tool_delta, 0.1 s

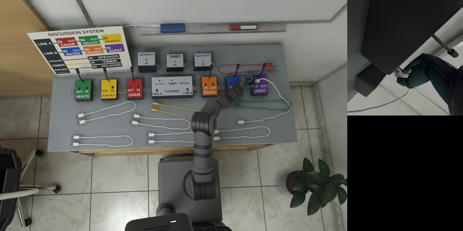R 451 1211 474, 99 15 9, -9 0 100, 5, tips 13 27 104, 13 52 105, 5 37 55. Base. Camera 1280, 2 97 23, 100 -2 0

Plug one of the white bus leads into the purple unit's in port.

R500500500500500500495t500504499i501495498m500500500 B500500500
